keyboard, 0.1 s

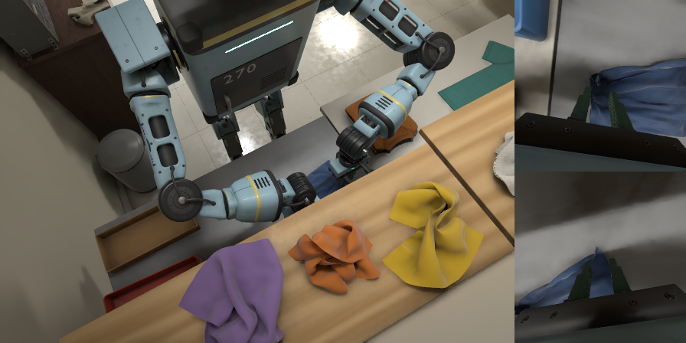R 98 992 205, 16 94 -29, -88 0 -47, 30. L 233 995 368, 7 99 -14, -89 0 -46, 30. Base. Camera 1045, -5 93 37, 100 6 0

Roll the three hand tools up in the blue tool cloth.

R> d2 f3 s3 L> d2 f3 s2 i1
